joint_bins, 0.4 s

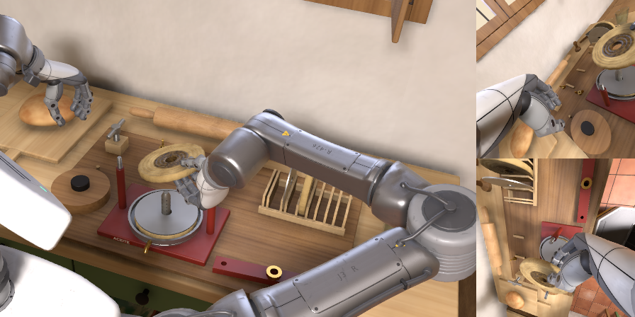R joints 92 71 -78 123 -91 48 14, 542 -54 209, 50 83 -25, -3 -28 -96, 10, tips 16 36 134, 25 62 136, 6 62 135, -12 61 132. L joints 103 85 -90 130 82 -52 48, 589 236 224, 0 0 -100, -90 43 0, 30, tips 15 -28 134, 25 -74 135, 6 -74 135, -11 -74 131. Torso joints 653. Base. Camera -257 -379 929, 75 21 -62, 33 -94 7

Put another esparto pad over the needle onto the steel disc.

107 122 120 137 84 98 159 0 128 128 128 128 128 128 128 128 128 128 128 128 128 128 128 128 128 128 128 73 128 128 128 128 128 128 128 128 128 128 128 128 128 128 128 128
